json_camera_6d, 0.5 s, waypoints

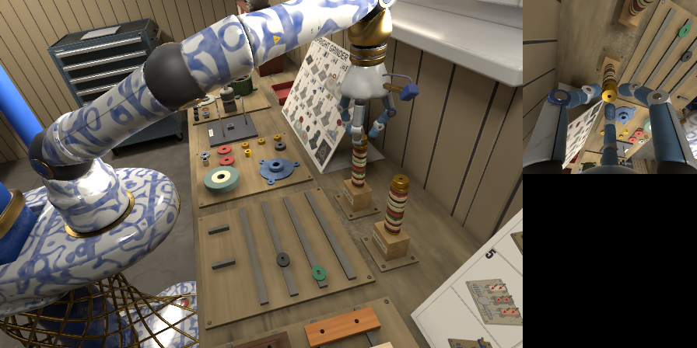R 205 -83 626, 13 78 61, -99 15 3, 31, tips 0 -23 146, 20 12 146, -20 12 146. Base. Camera 532, -14 -78 -61
{"arm": {"position": [0.205, -0.083, 0.626], "rotation": [0.070, 0.609, -0.790, -0.989, 0.149, 0.026], "gripper": 0.031, "thumb": [0.000, -0.023, 0.146], "index": [0.020, 0.012, 0.146], "middle": [-0.020, 0.012, 0.146]}, "base": [0.000, 0.000, 0.000]}

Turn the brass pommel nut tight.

{"arm": {"position": [0.205, -0.081, 0.626], "rotation": [0.060, 0.611, -0.789, -0.989, 0.142, 0.035], "gripper": 0.007, "thumb": [0.000, -0.014, 0.144], "index": [0.010, 0.006, 0.143], "middle": [-0.010, 0.006, 0.143]}, "base": [0.000, 0.000, 0.000]}
